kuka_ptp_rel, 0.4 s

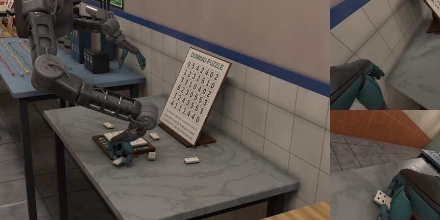R joints 19 52 -37 74 79 -100 -144, 354 -439 10, -1 -1 -100, -87 50 1, 10, tips 17 29 106, 18 65 108, 6 44 69, -10 40 61. L joints -58 42 24 144 26 -53 26, 295 352 155, 0 0 -100, -100 0 0, 96, tips 15 12 123, 21 -106 124, 4 -106 125, -13 -107 122. Torso joints 425. Camera 586 -1941 755, -5 94 -34, 100 6 2

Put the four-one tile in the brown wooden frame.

R: PTP_REL {A1 -9.55, A2 5.51, A3 8.20, A4 12.13, A5 9.42, A6 6.37, A7 19.24}
R: GRIP(0.0)
R: SET_thumb({thumb_x 0.8, thumb_y 1.4, thumb_z 0.0})
R: SET_index({index_x 0.1, index_y -1.0, index_z -0.4})
R: SET_middle({middle_x 0.0, middle_y 0.1, middle_z -3.4})
R: SET_ring({ring_x 0.0, ring_y 0.5, ring_z -1.9})
L: PTP_REL {A1 -0.04, A2 0.02, A3 0.11, A4 0.00, A5 0.09, A6 0.01, A7 -0.03}
